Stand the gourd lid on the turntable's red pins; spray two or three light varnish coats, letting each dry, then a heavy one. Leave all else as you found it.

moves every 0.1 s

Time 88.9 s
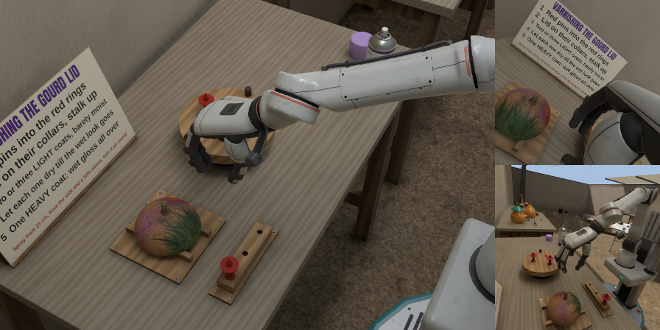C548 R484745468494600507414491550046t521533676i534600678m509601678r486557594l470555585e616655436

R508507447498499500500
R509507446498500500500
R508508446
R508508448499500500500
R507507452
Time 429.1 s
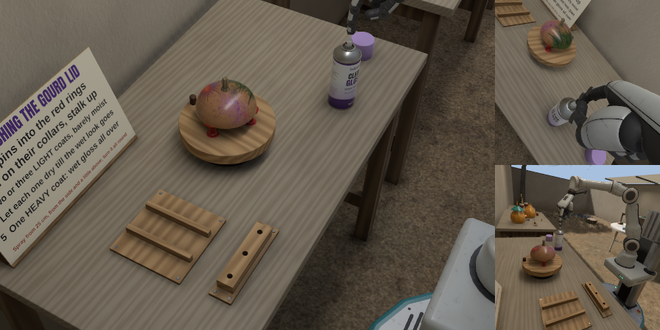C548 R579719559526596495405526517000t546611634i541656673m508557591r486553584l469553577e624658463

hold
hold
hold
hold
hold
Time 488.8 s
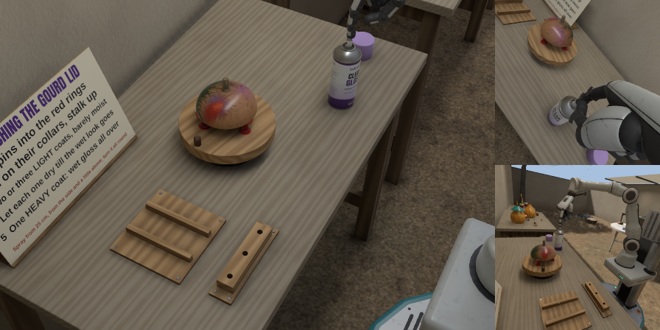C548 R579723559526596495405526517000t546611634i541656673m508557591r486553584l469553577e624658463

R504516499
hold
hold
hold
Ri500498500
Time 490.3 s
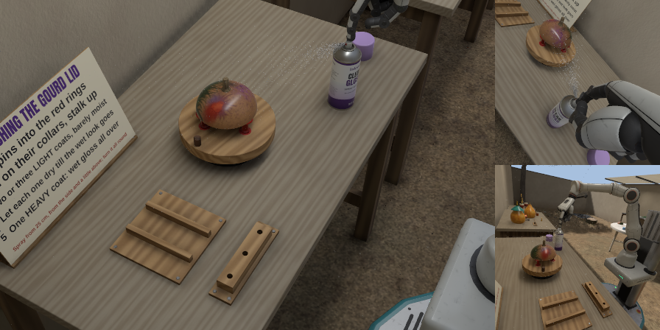C548 R580725559520598496404521518000t546611634i541656672m508557591r486553584l469553577e625658461

Ri500497502
hold
hold
hold
hold
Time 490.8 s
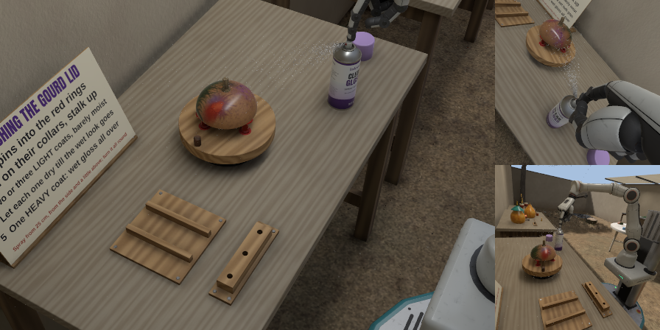C548 R580725559520598496404521518000t546611634i541656673m508557591r486553584l469553577e625658461

hold
hold
hold
hold
hold
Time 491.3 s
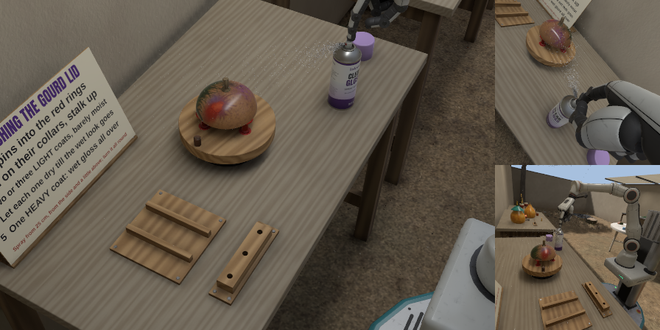C548 R580725559520598496404521518000t546611634i541656673m508557591r486553584l469553577e625658461

hold
Ri499497500
hold
hold
hold
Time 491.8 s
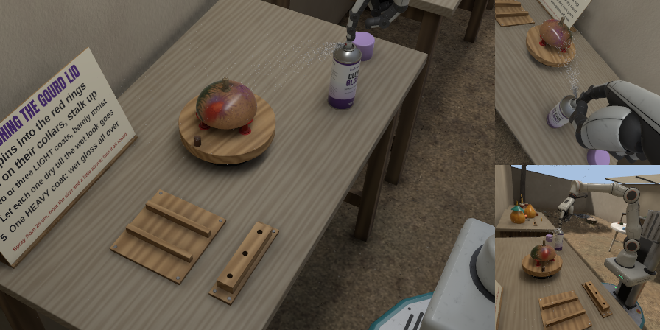C548 R580725559520598496404521518000t546611634i541656671m508557591r486553584l469553577e625658461

Ri499495502
hold
hold
hold
Ri500495503
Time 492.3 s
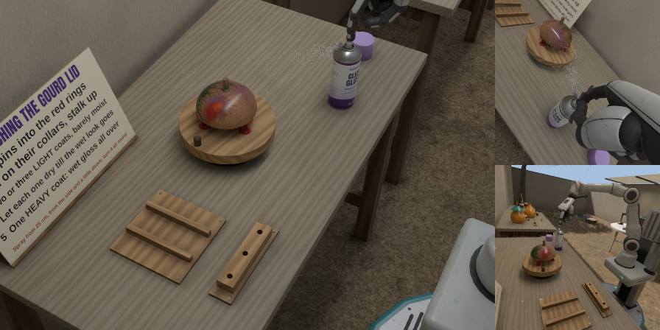C548 R580725559520598496404521517000t546611634i541656672m508557591r486553584l469553577e625658461

Ri500494503
Ri500495502
hold
hold
Ri499496502
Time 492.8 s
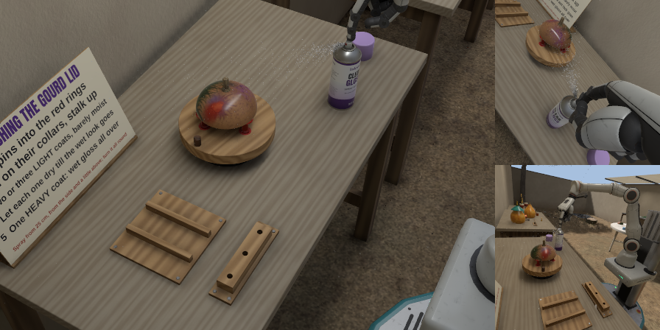C548 R579725559520598496404521518000t546611634i541655672m508557591r486553584l469553577e625658461

hold
hold
hold
hold
hold
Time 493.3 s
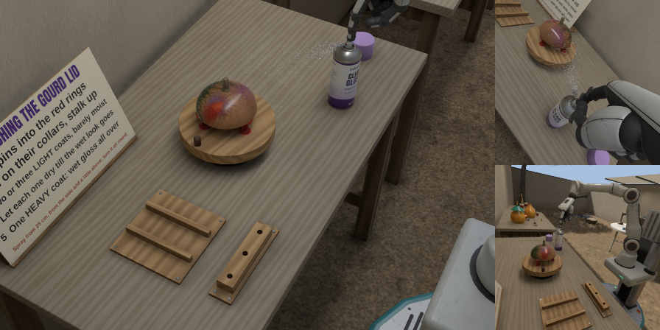C548 R580725559520598496404521518000t546611634i541656673m508557591r486553584l469553577e625658461

Ri500496501
hold
hold
hold
hold
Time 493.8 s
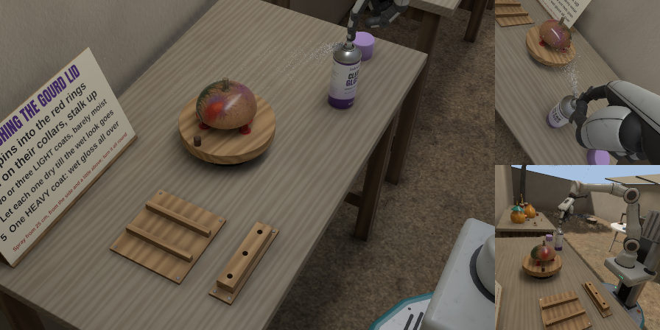C548 R580725559520598496404521518000t546611634i541656672m508557591r486553584l469553577e625658461

Ri500497501
hold
hold
hold
hold
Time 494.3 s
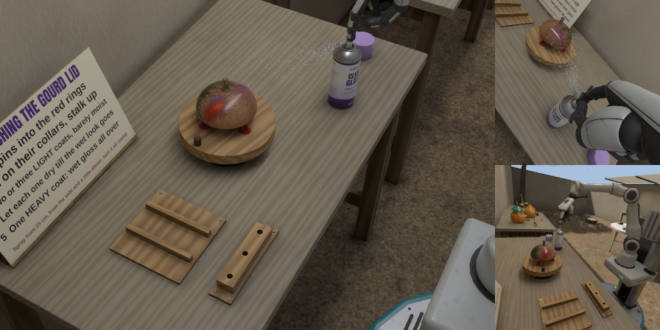C548 R580725559520598496404521518000t546611634i541656672m508557591r486553584l469553577e625658461

hold
hold
R499496499
R496485498i499496502
R492480493i499497501
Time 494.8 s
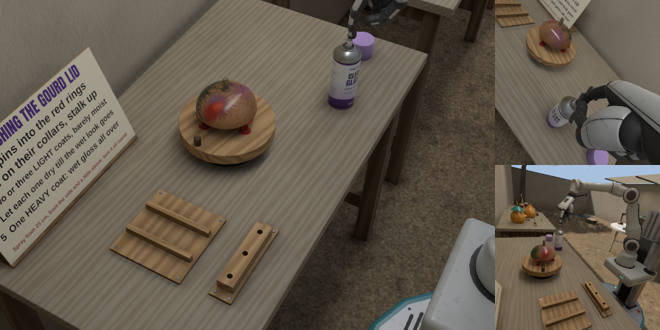C548 R579723559523597495404523518000t546611634i541653673m508557591r486553584l469553577e624658462

R487480485i500502499
R479488473
R471498462i501503499
R468507456
R469512456i500501500
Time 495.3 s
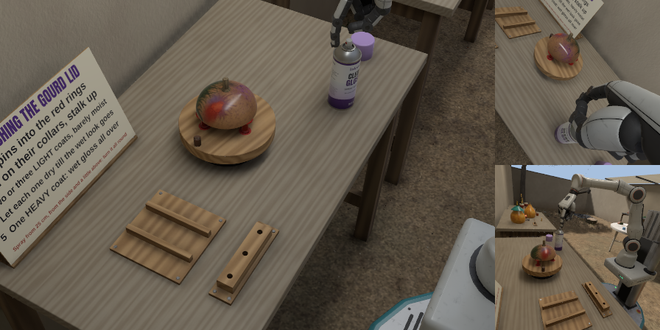C548 R567719543526596496405527517000t546611634i541656672m508557591r486553584l469553577e624655452

R469516456
R470518456
R471518457
R470518457
R469519457
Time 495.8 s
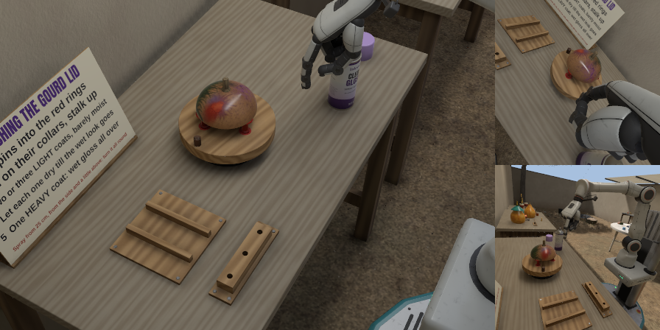C548 R550729520527596496405527517000t546611634i541656672m508557591r486553584l469553577e627654440

R470521460
R467525469
R465530479
R469531491
R476528500
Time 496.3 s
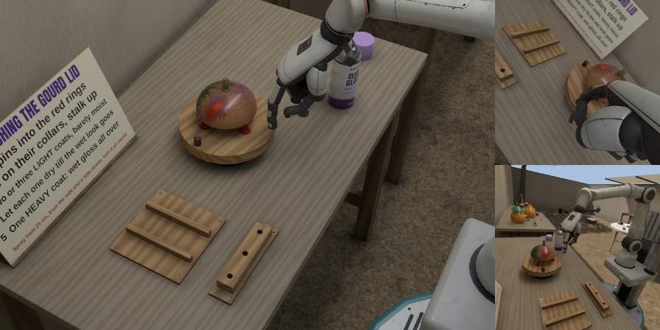C548 R532743505527596495405527517000t546611634i541656672m508557591r486553584l469553577e624654441

R486526505
R496523509
R508514519
R515505531
R514502544
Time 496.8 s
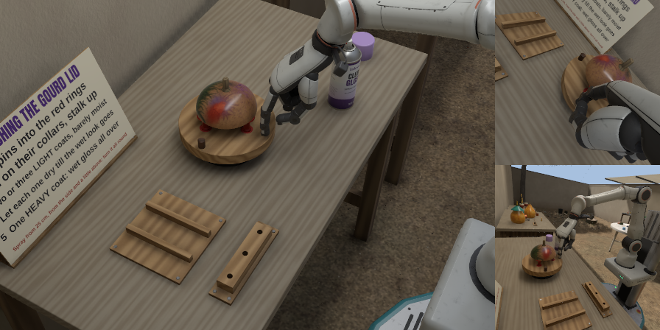C548 R531752513525597495405526517000t546611634i541656672m508557591r486553584l469553577e619655447

R507502553
R495502555
R484501551
R474497547
R470491543i499498501
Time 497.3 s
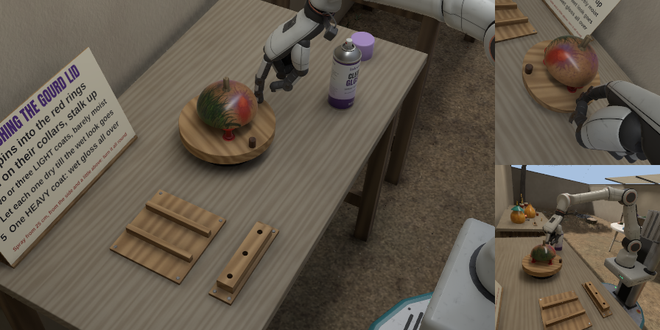C548 R526752540525597494405526517000t546611634i541657672m508557591r486553584l469553577e606663465

R480475538
R498461532
R520457523
R535464513
R546468507i500501499
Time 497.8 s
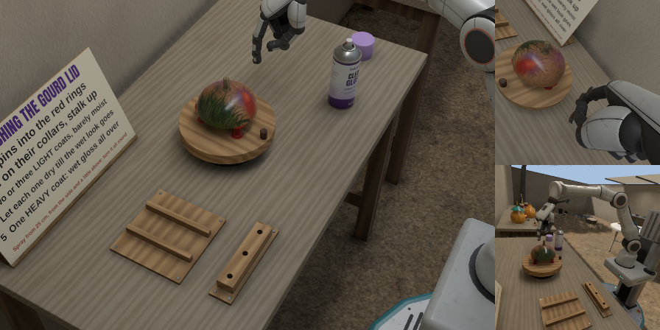C548 R528735555525597495405526517000t546611634i540655673m508557591r486553584l469553577e604668473

R550473501
R551475500
R551475499
R551475499
R552477500
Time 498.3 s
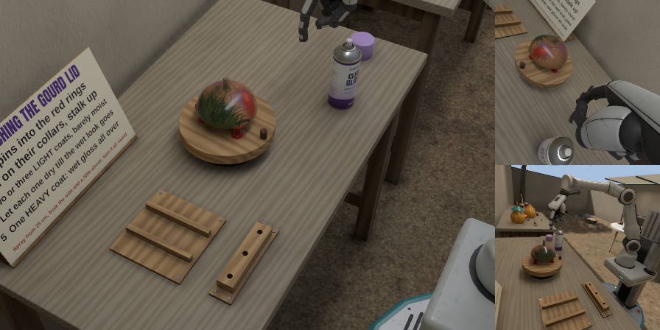C548 R555721555525597496405525517000t546611634i540656672m508557591r486553584l469553577e617660465

R552485503
R551496506
R541504507
R528506506
R514505503
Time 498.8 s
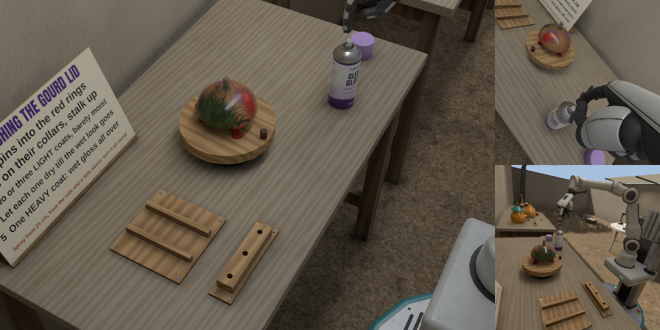C548 R578719558525597496405525517000t546611634i540656672m508557591r486553584l469553577e624658462

hold
hold
hold
R500503499
R501509499
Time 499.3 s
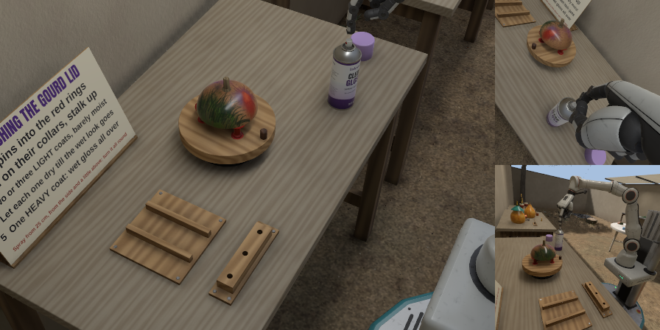C548 R579720559526597495405526517000t546611634i540656672m508557591r486553584l469553577e624658463

R503518499
R505522499
R504515500
R503512500i500499501
hold
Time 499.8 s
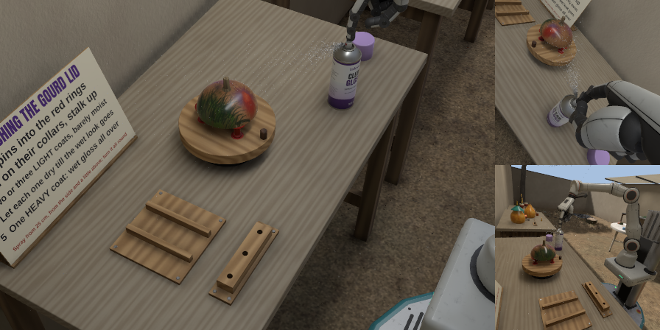C548 R580725559521598496404522517000t546611634i541657671m508557591r486553584l469553577e625658462

hold
Ri500498501
hold
Ri499498501
hold
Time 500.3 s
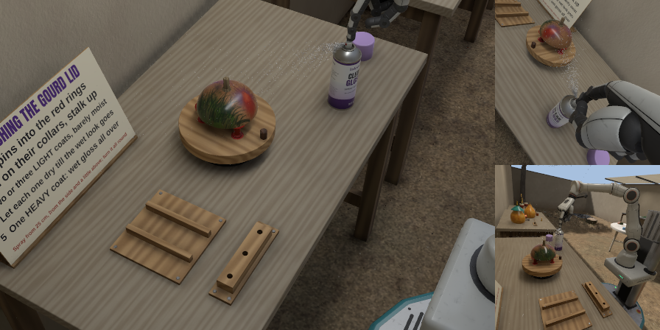C548 R580725559520598496404521517000t546611634i541657672m508557591r486553584l469553577e625658462

hold
Ri499498501
hold
hold
hold
